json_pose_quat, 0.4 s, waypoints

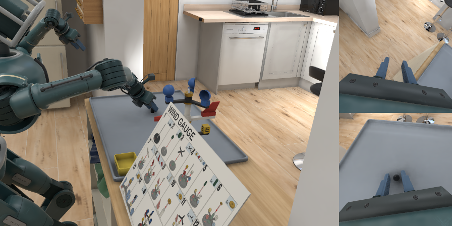R 578 72 860, 58 33 -74, 50 -87 0, 30. L 312 448 1048, 55 38 -74, 57 -82 0, 35. Base. Camera 193 -1227 1450, 31 86 -41, 95 -32 4
{"right": {"position": [0.578, 0.072, 0.860], "rotation": [0.091, -0.902, -0.239, -0.348], "gripper": 0.030}, "left": {"position": [0.312, 0.448, 1.048], "rotation": [0.107, -0.891, -0.279, -0.342], "gripper": 0.035}, "base": [0.000, 0.000, 0.000]}

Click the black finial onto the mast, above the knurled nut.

{"right": {"position": [0.578, 0.071, 0.852], "rotation": [0.091, -0.902, -0.239, -0.349], "gripper": 0.000}, "left": {"position": [0.311, 0.448, 1.048]}}
